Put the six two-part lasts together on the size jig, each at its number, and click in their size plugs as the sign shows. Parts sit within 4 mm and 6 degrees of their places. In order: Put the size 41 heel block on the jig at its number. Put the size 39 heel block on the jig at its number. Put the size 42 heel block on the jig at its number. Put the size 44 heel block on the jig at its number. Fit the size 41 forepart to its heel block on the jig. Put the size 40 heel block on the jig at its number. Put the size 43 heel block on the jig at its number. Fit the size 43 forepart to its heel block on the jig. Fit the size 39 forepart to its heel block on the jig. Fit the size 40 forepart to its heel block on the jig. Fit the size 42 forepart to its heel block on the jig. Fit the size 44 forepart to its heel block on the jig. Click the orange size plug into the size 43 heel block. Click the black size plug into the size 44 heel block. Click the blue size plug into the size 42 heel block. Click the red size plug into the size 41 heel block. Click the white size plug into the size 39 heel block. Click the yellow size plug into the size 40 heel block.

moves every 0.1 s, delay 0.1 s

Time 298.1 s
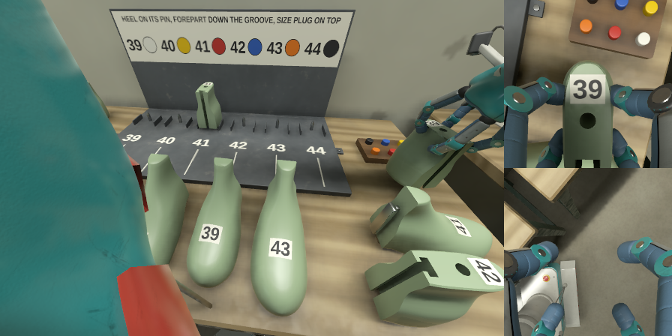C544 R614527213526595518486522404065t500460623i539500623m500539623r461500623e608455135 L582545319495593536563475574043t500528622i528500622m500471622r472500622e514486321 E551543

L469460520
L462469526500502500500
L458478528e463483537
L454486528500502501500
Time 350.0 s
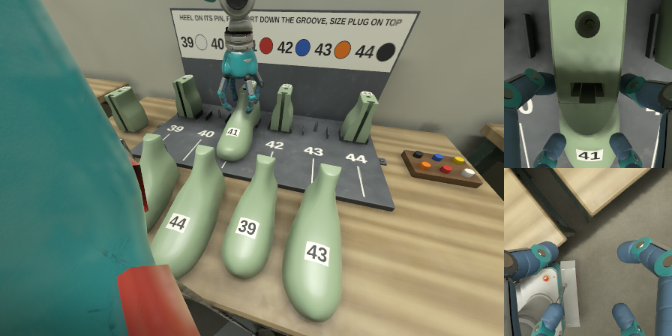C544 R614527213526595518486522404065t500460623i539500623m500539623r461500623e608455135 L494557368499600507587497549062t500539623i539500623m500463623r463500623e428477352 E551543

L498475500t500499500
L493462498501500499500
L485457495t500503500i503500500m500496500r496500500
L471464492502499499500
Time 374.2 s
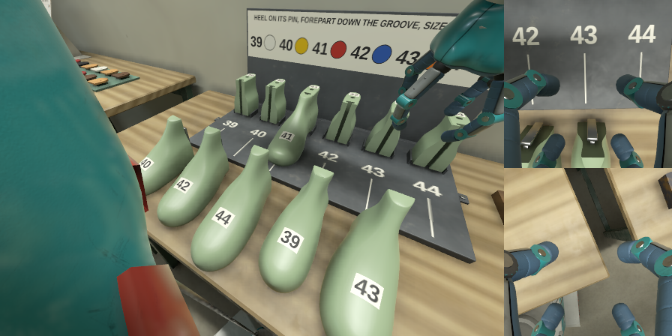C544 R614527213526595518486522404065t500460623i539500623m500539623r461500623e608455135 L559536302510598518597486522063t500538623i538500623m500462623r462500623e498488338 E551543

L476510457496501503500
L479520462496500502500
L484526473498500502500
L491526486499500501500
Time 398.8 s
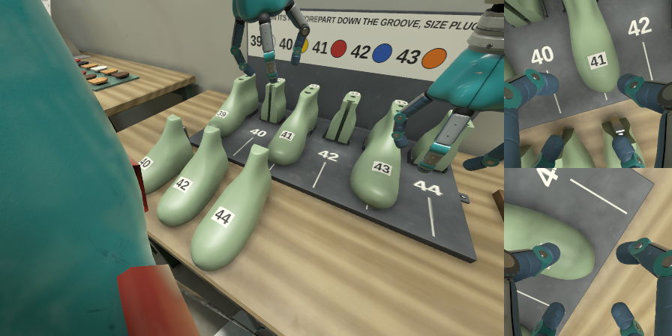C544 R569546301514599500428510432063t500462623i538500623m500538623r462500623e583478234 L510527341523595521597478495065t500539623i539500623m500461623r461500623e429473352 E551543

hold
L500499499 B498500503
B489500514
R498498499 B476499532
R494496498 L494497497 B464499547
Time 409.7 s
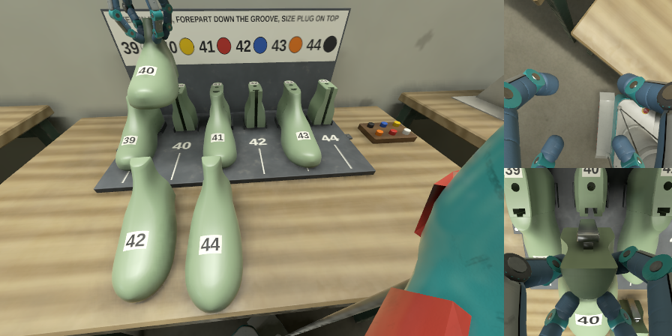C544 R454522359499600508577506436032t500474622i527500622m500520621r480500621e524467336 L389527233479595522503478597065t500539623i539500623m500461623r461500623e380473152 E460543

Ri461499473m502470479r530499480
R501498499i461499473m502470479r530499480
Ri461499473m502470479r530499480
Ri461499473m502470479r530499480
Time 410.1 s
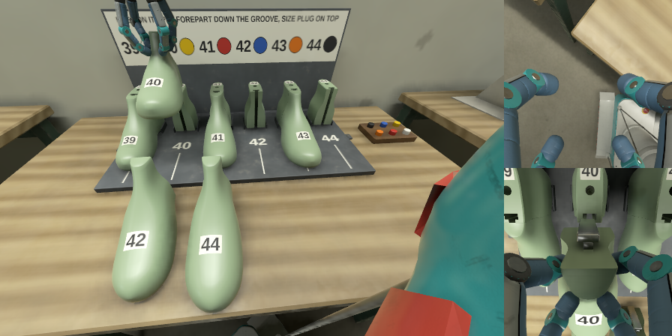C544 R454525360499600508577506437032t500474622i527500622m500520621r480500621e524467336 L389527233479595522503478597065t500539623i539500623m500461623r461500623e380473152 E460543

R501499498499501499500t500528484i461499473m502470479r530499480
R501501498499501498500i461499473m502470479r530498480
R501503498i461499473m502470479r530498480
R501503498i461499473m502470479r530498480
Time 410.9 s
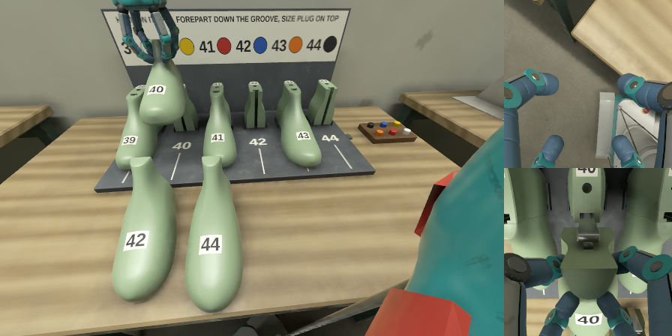C544 R454528359501600508577504436032t500474622i527500622m500520621r480500621e523469336 L389527233479595522503478597065t500539623i539500623m500461623r461500623e380473152 E460543

R500503500i461498473m503470479r530498480
R500503500i461498473m503470479r530498480
R501503500i461498473m503470479r529498480
R501503500i461498473m503470479r529498480
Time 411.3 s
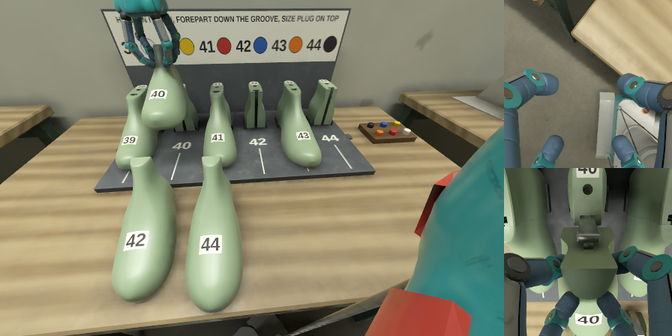C544 R454531360501600508577504436032t500474622i527500622m500520621r480500621e523471335 L389527233479595522503478597065t500539623i539500623m500461623r461500623e380473152 E460543

R501502499i461498472m503470479r529498480
R501502499i461498472m503470479r529498480
R501503499i461498472m503470479r529498480
R501503499i460498472m503470479r529498480
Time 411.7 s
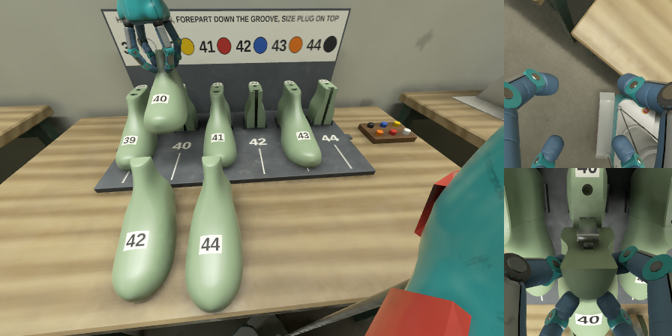C544 R454533360501600508577504436032t500474622i527500622m500520621r480500621e523472335 L389527233479595522503478597065t500539623i539500623m500461623r461500623e380473152 E460543

R501503499i460498472m503470479r529498480
R501502499i460498472m503470479r529498480
R501500499i460498472m503470479r529498480
Ri460498472m503470479r529498480
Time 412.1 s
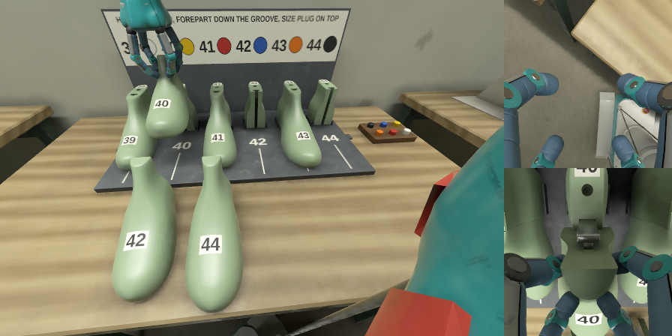C544 R454535360501600508577504436032t500474622i527500622m500520621r480500621e522473335 L389527233479595522503478597065t500539623i539500623m500461623r461500623e380473152 E460543

Ri460498472m503470479r529498480
Ri460498472m503470479r529498481
Ri460498472m503470479r529498481
Ri460498472m503470479r529498481
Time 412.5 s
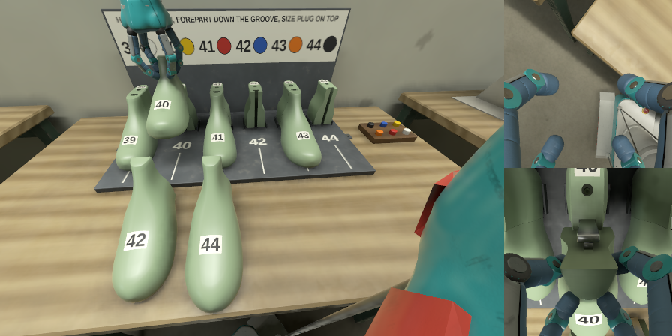C544 R454535360501600508577504436032t500474622i527500622m500520621r480500621e522473335 L389527233479595522503478597065t500539623i539500623m500461623r461500623e380473152 E460543

Ri460498472m503470479r529498481
Ri460498472m503470479r529498481
Ri460498472m503470479r529498481
Ri460498472m503470479r529498481
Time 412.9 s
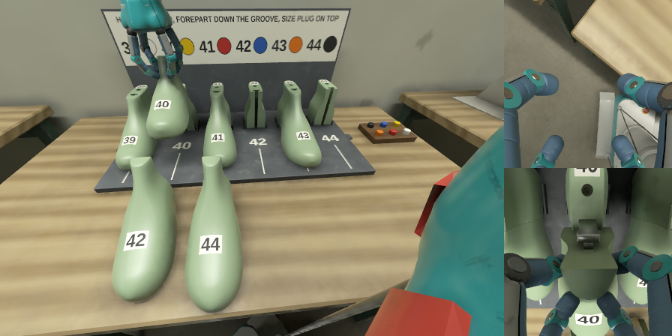C544 R454535360501600508577504436032t500474622i527500622m500520621r480500621e522473335 L389527233479595522503478597065t500539623i539500623m500461623r461500623e380473152 E460543

Ri460498472m503470480r529498481
Ri460498471m503470479r528498481
R501501499i460498471m503470479r528498481
R501508499i460498471m503470479r528498481
R501515499499500499500i460498471m503471479r528498481
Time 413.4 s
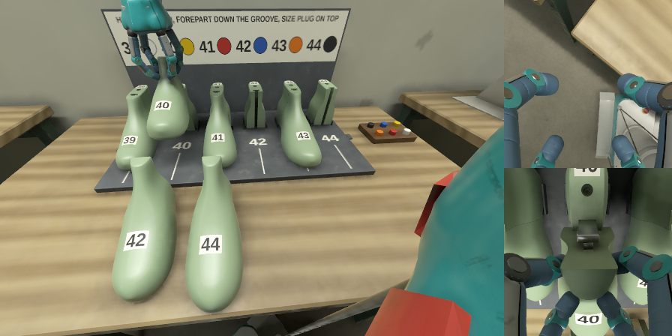C544 R454538360501600508577504436032t500474622i527500622m500520622r480500621e522474335 L389527233479595522503478597065t500539623i539500623m500461623r461500623e380473152 E460543

R501519499i460498471m503471479r528498481
R501522498i460498471m504471479r528498481
R501522498i460498471m504471479r528498481
R501520499i460498471m504471479r528498481
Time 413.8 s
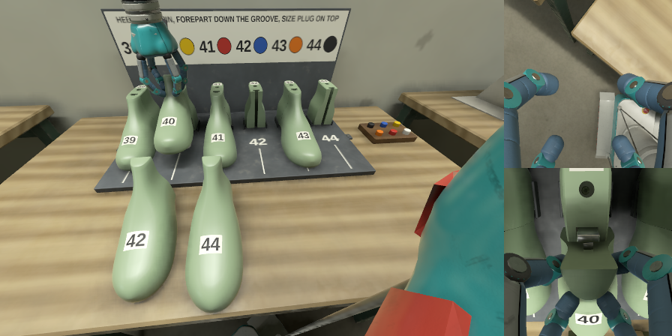C544 R454548360502600507577503436032t500474622i527500622m500520621r480500621e521480334 L389527233479595522503478597065t500539623i539500623m500461623r461500623e380473152 E460543

R501520499i460498471m504471479r528498481
R500517499i460498471m504471479r528498481
R501513499i460498471m504471479r528498482
R501507499i460498471m504471479r528498482
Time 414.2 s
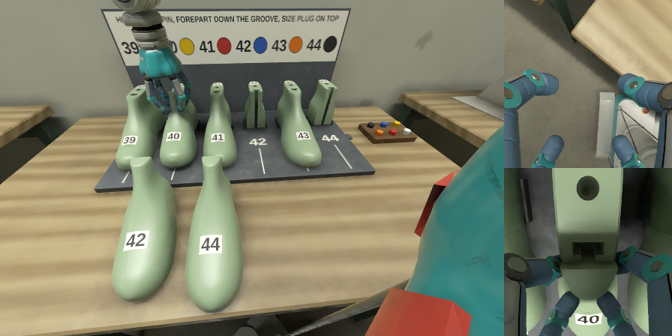C544 R454556360502600507577503436032t500474622i527500622m500520621r480500621e519485332 L389527233479595522503478597065t500539623i539500623m500461623r461500623e380473152 E460543

Ri460498471m504471479r528498482
Ri460498471m504471480r528498482
Ri460498471m504471480r528498482
Ri460498471m504471480r528498482
R501498499i460498471m504471480r528497482
Ri460498471m504471480r527497483
Ri460498471m504471480r527497483
Ri460498471m504471480r527497483
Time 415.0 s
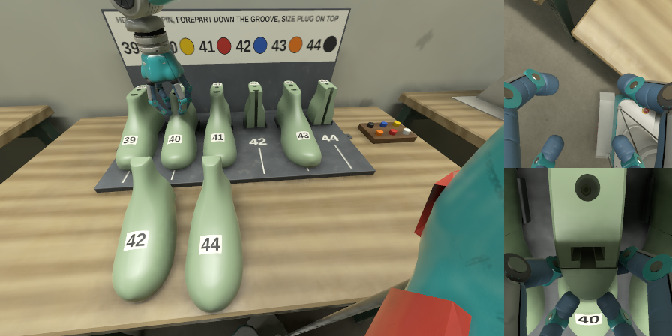C544 R454557360502600507577503436032t500474622i527500622m500520621r480500621e519485332 L389527233479595522503478597065t500539623i539500623m500461623r461500623e380473152 E460543

Ri460498471m504471480r527497483
Ri460498471m504471480r527497483
Ri460498471m504471480r527497483
Ri460498471m504471480r527497483
Rt500521490i469498482m502478487r520498489
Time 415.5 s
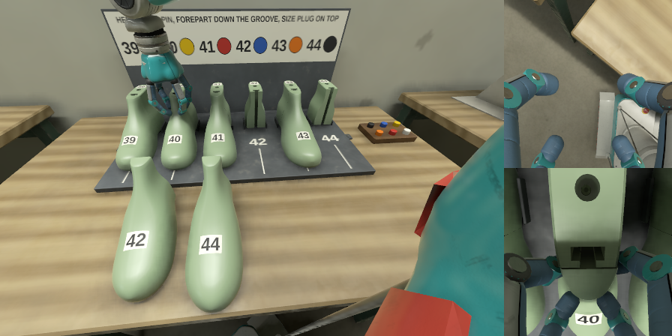C544 R454557360502600507577503436032t500474622i527500622m500520621r480500621e519485332 L389527233479595522503478597065t500539623i539500623m500461623r461500623e380473152 E460543

Rt500506498i490499497m501493497r506499498
Rt500499500i501500500m500501500r499500500
Rt500498500i502500500m500503500r497500500
Rt500497500i503500500m500504500r496500500
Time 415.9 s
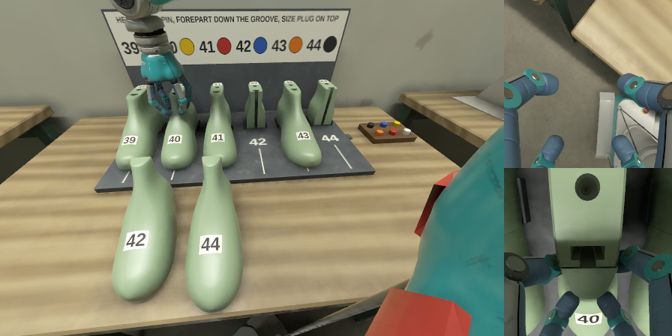C544 R454557360502600507577503436036t500471622i529500622m500521622r480500621e519485332 L389527233479595522503478597065t500539623i539500623m500461623r461500623e380473152 E460543

Rt500497500i503500500m500506500r494500500
Rt500490500i510500500m500514501r486500501
Rt500488501i510500501m500513502r487500502
Rt500493500i505500500m500511501r489500501
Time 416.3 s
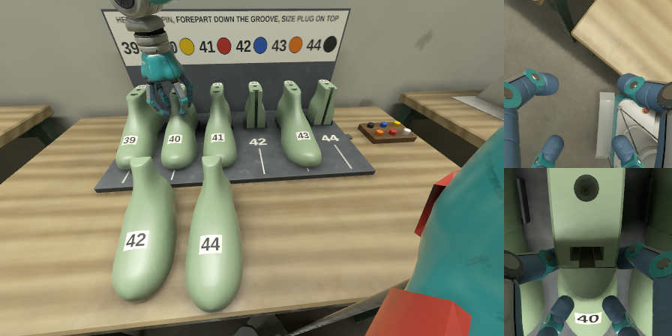C544 R454557360502600507577503436059t500461623i538500623m500533623r467500623e519485332 L389527233479595522503478597065t500539623i539500623m500461623r461500623e380473152 E460543

Rt500499501i501500501r494500501
R500496499t500502500i499500500m500503500
R500487499
R500475498t500501500r499500500
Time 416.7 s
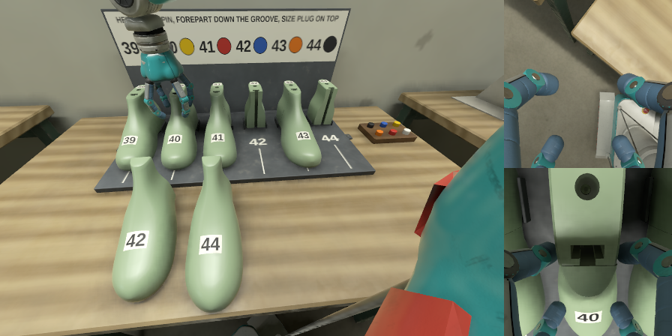C544 R454553360502600507577503436062t500462623i538500623m500537623r463500623e520484332 L389527233479595522503478597065t500539623i539500623m500461623r461500623e380473152 E460543

R501463492501500500500
R502458483i501500500m500501500r499500500
R503465468501500501500r499500500
R503477455502499501500t500499500
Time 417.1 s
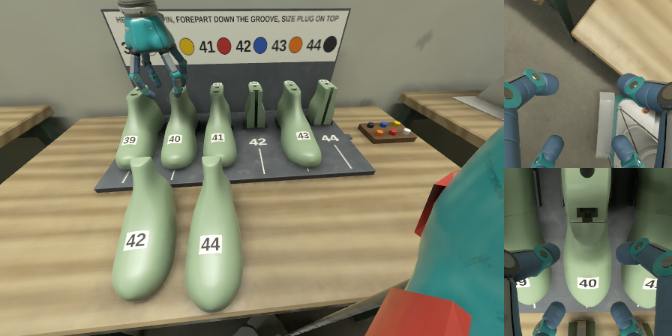C544 R454539352501600508577505436062t500462623i538500623m500538623r462500623e525474336 L389527233479595522503478597065t500539623i539500623m500461623r461500623e380473152 E460543

R503488450
R503495449501499500500
R503497447502499500500
R503498447502499501500
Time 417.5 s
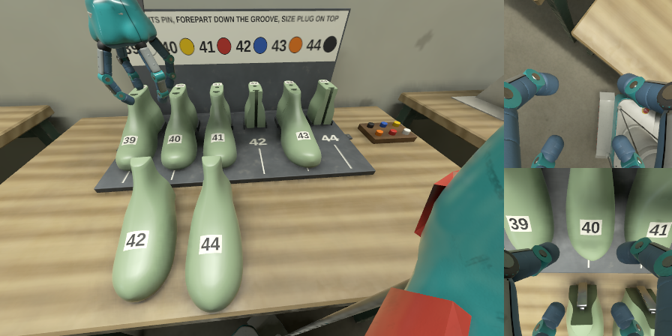C544 R455536327500599512578508438063t500461623i539500623m500538623r462500623e525471337 L389527233479595522503478597065t500539623i539500623m500461623r461500623e380473152 E460543

R503500447502499501500
R503504449501499500500
R502515455501499500500
R502525464501499501500
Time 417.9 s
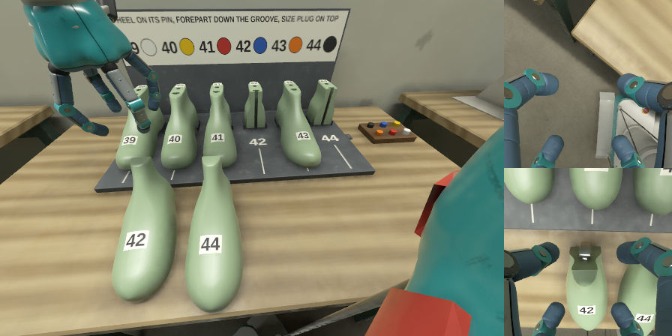C544 R456541306499599515579510439063t500461623i539500623m500538623r462500623e519473334 L389527233479595522503478597065t500539623i539500623m500461623r461500623e380473152 E460543

R502527479
R501524491
R500513498
hold
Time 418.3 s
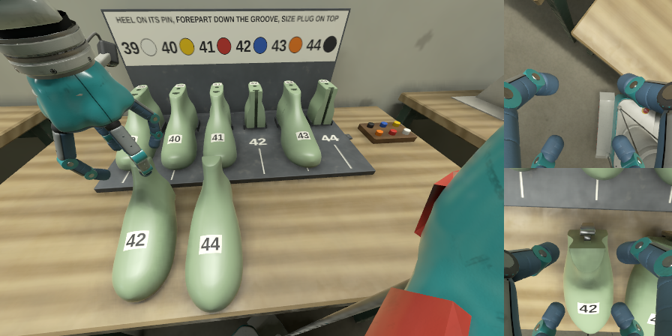C544 R456550302498599515579511439063t500461623i539500623m500538623r462500623e517479331 L389527233479595522503478597065t500539623i539500623m500461623r461500623e380473152 E460543

hold
hold
hold
hold
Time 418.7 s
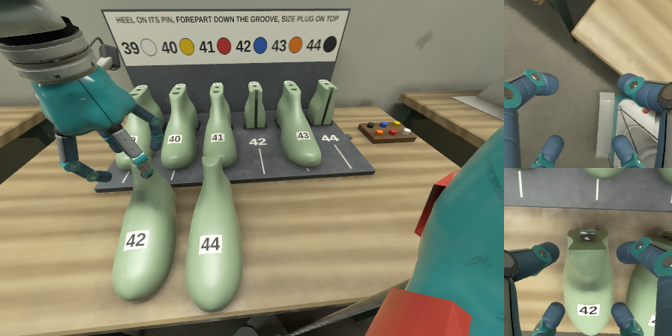C544 R456550302498599515579511440063t500461623i539500623m500538623r462500623e517479332 L389527233479595522503478597065t500539623i539500623m500461623r461500623e380473152 E460543

R500499500
hold
hold
R501500499
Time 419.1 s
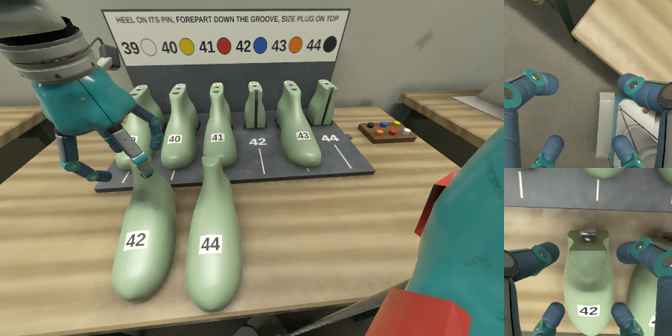C544 R456550302498599515579511440063t500461623i539500623m500538623r462500623e517479332 L389527233479595522503478597065t500539623i539500623m500461623r461500623e380473152 E460543

R501505498
R501512497500500499500t500504500i496500500m500496500r504500500
R501517497t500512500i488500500m500488500r512500500
R500520498r512500500
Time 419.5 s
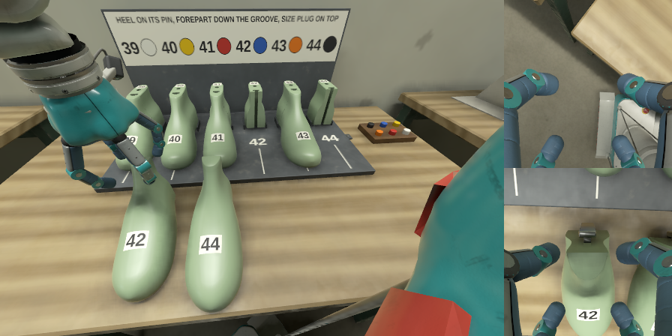C544 R457555302499599515579510440056t500465623i535500623m500535623r465500623e516482331 L389527233479595522503478597065t500539623i539500623m500461623r461500623e380473152 E460543

R500518499t500512500i488500500m500488500r512500500
R501513499t500501500i497500500m500491500r509500500
R501507499t500511496i483500494m500486494r515500494
R501503500t500522489i468500483m500472484r527500484
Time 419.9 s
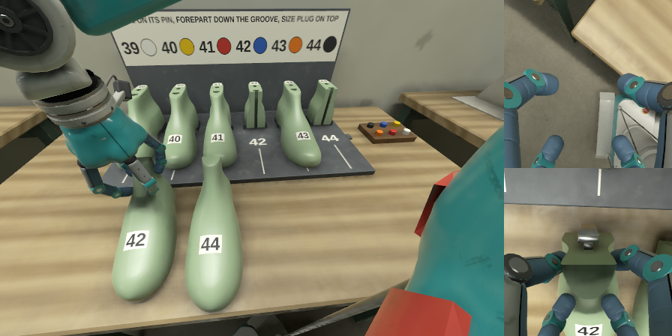C544 R456560302499599515579510440040t500472623i529500623m500525623r476500623e515485330 L389527233479595522503478597065t500539623i539500623m500461623r461500623e380473152 E460543

Rt500518492i475500488m500478488r521500488
hold
Rt500517492i474500487m500481491
Rt500518492
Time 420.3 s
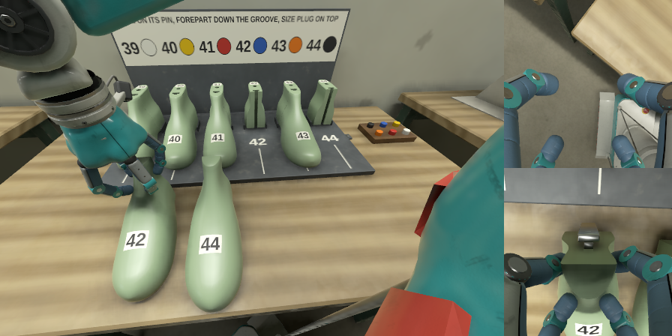C544 R456560301499599514579509440036t500473623i528500623m500523621r478500621e516485330 L389527233479595522503478597065t500539623i539500623m500461623r461500623e380473152 E460543

Rt500519491i473500486m500480490r520500490
Ri471500485m500479490r521500489
Rt500520490i470500484m500478489r522500488
Rt500521489i469499483m501477488r523499487
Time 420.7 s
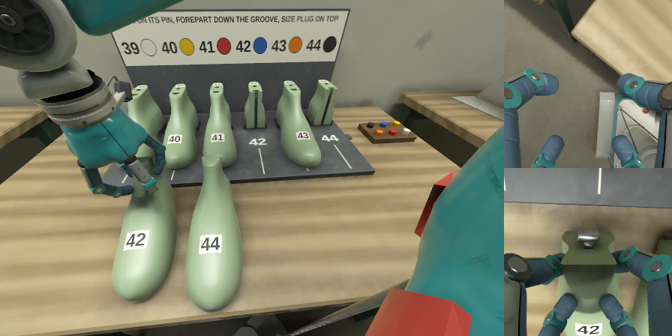C544 R456560301499599514579509440036t500473622i528500623m500523621r478500621e516485330 L389527233479595522503478597065t500539623i539500623m500461623r461500623e380473152 E460543

R501500501t500522489i468499482m501476487r524499487
R501489500t500522488i467499481m501475486r525499486
R501475501500500500500t500523488i466499480m501474486r526499485
R503459502t500524487i466499479m501473484r527499483
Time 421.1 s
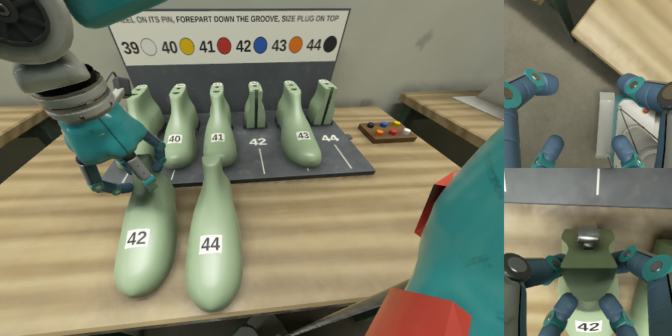C544 R457556302499599513579509439035t500474622i527500622m500522621r479500621e516483330 L389527233479595522503478597065t500539623i539500623m500461623r461500623e380473152 E460543

R506450505i465499479m501472483r528499482
R510448511t500525486i464499477m501471481r529499481
R513450516i463499476m501470480r530499480
R518455522t500526485i462499475m501469479r531499479
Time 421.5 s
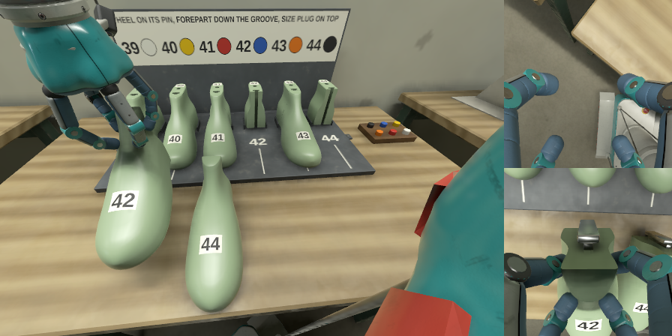C544 R461533308499599514579509440035t500474622i527500622m500522621r479500621e522470335 L389527233479595522503478597065t500539623i539500623m500461623r461500623e380473152 E460543

R522460527499500500500t500527485i461499474m501468478r532499478
R525467531498501499500t500527484i461499473m501467477r532499477
R527473534i461499473m501467477r532499477
R529480536i461499474m501467478r532499478
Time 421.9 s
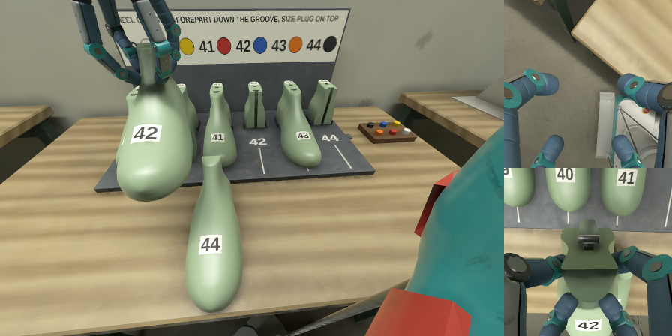C544 R471521320500599512579508439034t500474622i527500622m500522621r479500621e538462341 L389527233479595522503478597065t500539623i539500623m500461623r461500623e380473152 E460543

R530484538498501500500i461499474m501467478r532499478e542489508
R532487539t500527485i461499474m501467477r532499477
R531490540498501500500i461499474m502467477r532499477
R531492539i461499474m502467477r532499477
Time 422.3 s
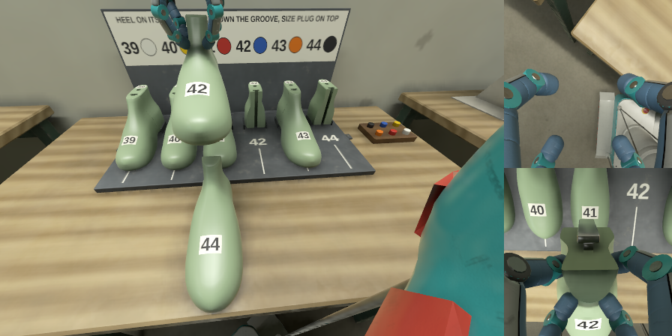C544 R485516337500600510578506438034t500474622i527500622m500522622r479500621e556459344 L389527233479595522503478597065t500539623i539500623m500461623r461500623e380473152 E460543

R532492540i461499474m502467477r532498477
R531495539499501499500i461498474m502467477r532498477
R531499539498501499500i461498474m502467477r532498477
R529509536i461498474m502467477r532498477
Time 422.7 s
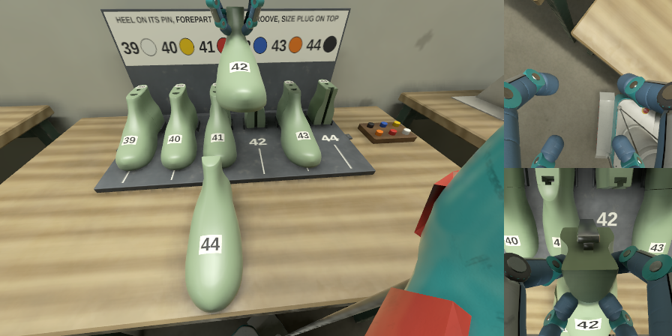C544 R500515357500600508577505437034t500474622i527500622m500522622r479500621e570459344 L389527233479595522503478597065t500539623i539500623m500461623r461500623e380473152 E460543

R525519531499501500500i461498474m502467477r532498477
R516523519i461498474m502467477r532498477
R506521508499500500500i461498474m502467477r532498477
R501511501i461498473m502467477r532498477
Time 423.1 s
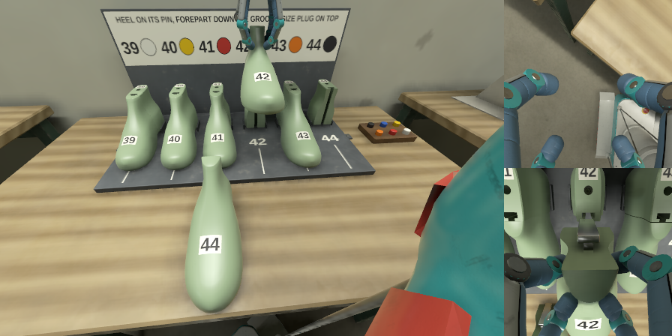C544 R506526365501600507577504436034t500474622i527500622m500522622r479500621e575463343 L389527233479595522503478597065t500539623i539500623m500461623r461500623e380473152 E460543

Ri461498473m502467477r532498477
Ri461498473m502467477r532498477
Ri461498473m502467477r532498477
Ri461498473m502467477r532498477
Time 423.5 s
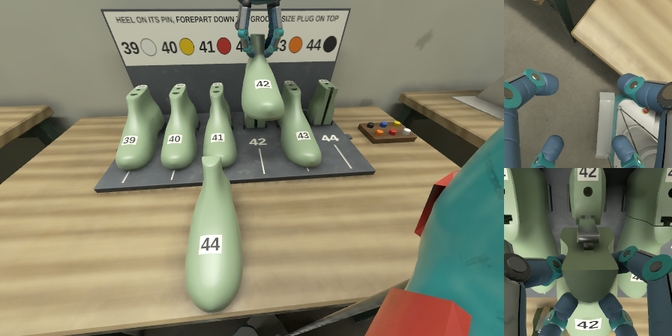C544 R506526365501600507577504436034t500474622i527500622m500522622r479500621e575464343 L389527233479595522503478597065t500539623i539500623m500461623r461500623e380473152 E460543

Ri461498473m502467477r532498477
Ri461498473m502467477r532498477
Ri461498473m503467477r532498477
Ri461498473m503467477r532498477
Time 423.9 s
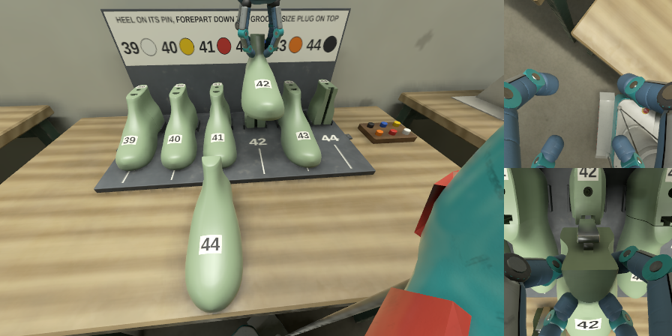C544 R506526365501600507577504436034t500474622i527500622m500522622r479500621e575464343 L389527233479595522503478597065t500539623i539500623m500461623r461500623e380473152 E460543

Ri461498473m503467477r532498477
Ri461498473m503467477r532498477
Ri461498473m503467477r532498478
R501498498i461498473m503467477r532498478
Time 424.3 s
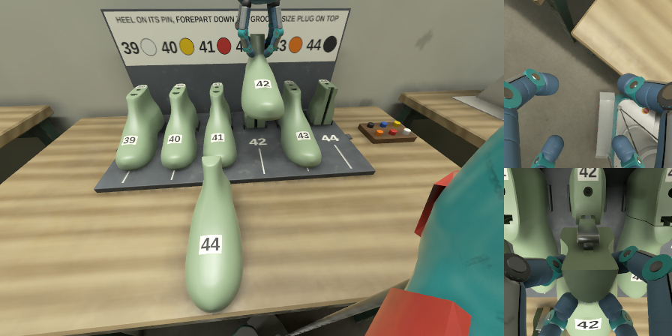C544 R506526365501600507577504436034t500474622i527500622m500522622r479500621e575464343 L389527233479595522503478597065t500539623i539500623m500461623r461500623e380473152 E460543

R501500497499500499500i461498473m503467477r532498478
R501502497499500498500i461498473m503467477r532498478
R501503497i461498473m503467477r532498478
R501503498i461498473m503467477r532498478
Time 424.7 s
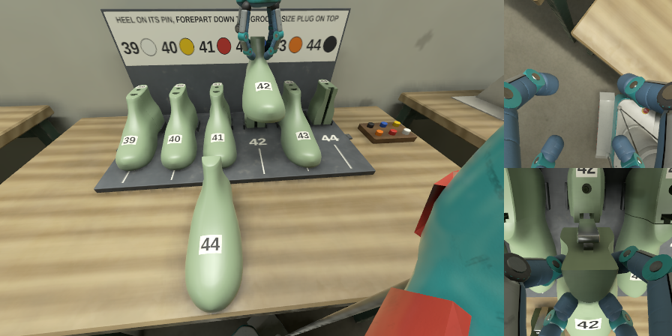C544 R506528364502600506577502436034t500474622i527500622m500522622r479500621e574464343 L389527233479595522503478597065t500539623i539500623m500461623r461500623e380473152 E460543

R501503499i461498473m503467477r532498478
R501503500i461498473m503467477r532497478
R500503501i461498473m503467477r532497478
R500502501i461498473m503467477r532497478
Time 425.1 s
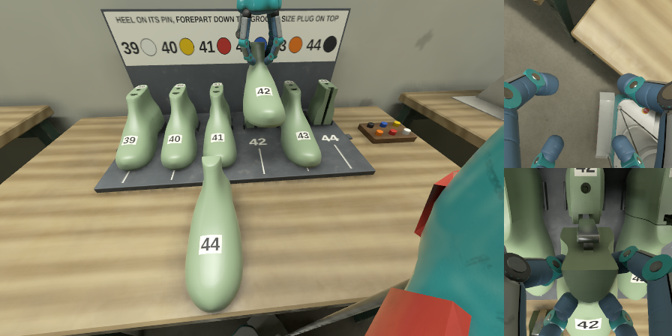C544 R506530364503600506577502436034t500474622i527500622m500522622r479500621e574465344 L389527233479595522503478597065t500539623i539500623m500461623r461500623e380473152 E460543

R500502500i461498473m503467477r532497478
R500503499i461498473m503468477r532497478
R500503499i461498473m503468477r531497478
R501502499i461497473m503468477r531497478
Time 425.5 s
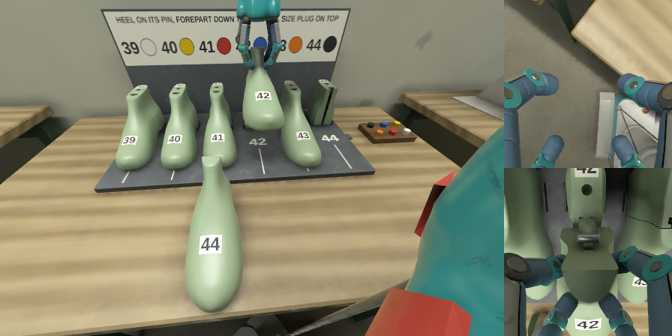C544 R506532364502600506577502436034t500474622i527500622m500522622r479500621e574467344 L389527233479595522503478597065t500539623i539500623m500461623r461500623e380473152 E460543

R501502499i461497473m503468477r531497478
R501503499i461497473m503468477r531497478
R501503499i461497473m503468477r531497478
R500502499i461497473m503468477r531497478
